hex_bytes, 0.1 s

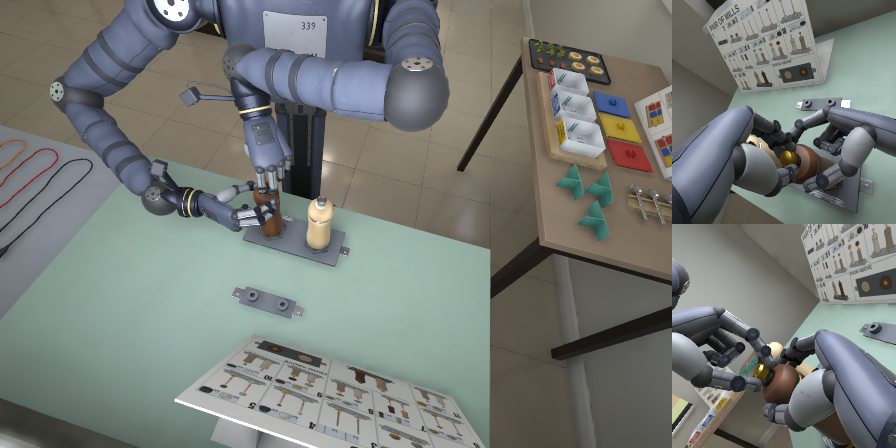R -105 561 439, 86 0 51, 51 -1 -86, 47, tips 15 14 124, 24 75 125, 7 75 125, -10 43 56, -22 41 51. L -103 526 442, 0 100 0, -42 0 91, 13, tips 15 -32 124, 25 -60 126, 7 -59 125, -10 -40 62, -21 -39 56. Base. Camera 711, 7 83 55, 100 -9 0

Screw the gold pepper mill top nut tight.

800800800800800800AB98008008008008008008008008008008008008008008008008008008037FEA72FFF7F87F07FD80180E801800800800800800800800800800800800800
